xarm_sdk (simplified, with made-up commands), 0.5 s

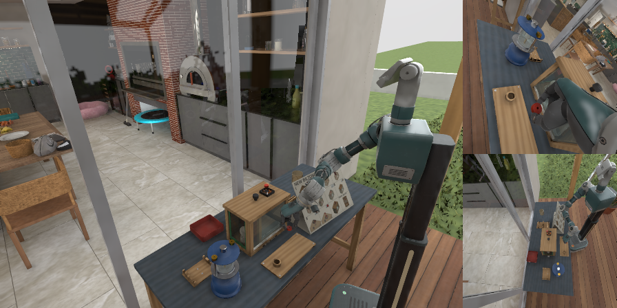R 419 236 951, 0 0 -100, 91 42 0, 11, tips 15 27 124, 15 62 126, 7 45 63, -10 43 56, -22 42 50. Base. Camera 178 1203 1803, 43 -79 -43, -89 -46 -5
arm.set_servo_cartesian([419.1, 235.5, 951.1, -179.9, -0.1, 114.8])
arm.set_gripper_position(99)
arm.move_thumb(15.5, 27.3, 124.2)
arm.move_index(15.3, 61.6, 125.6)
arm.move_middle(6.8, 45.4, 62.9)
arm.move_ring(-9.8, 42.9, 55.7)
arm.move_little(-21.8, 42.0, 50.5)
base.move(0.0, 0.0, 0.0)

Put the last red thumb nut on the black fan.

arm.set_servo_cartesian([482.0, 170.4, 1031.9, -180.3, 0.0, 114.8])
arm.set_gripper_position(0)
arm.move_thumb(16.8, 36.2, 122.2)
arm.move_index(16.4, 53.3, 123.4)
arm.move_middle(6.7, 45.4, 62.8)
arm.move_ring(-9.9, 42.2, 56.1)
arm.move_little(-21.5, 42.0, 50.4)
base.move(0.1, 0.1, 0.0)
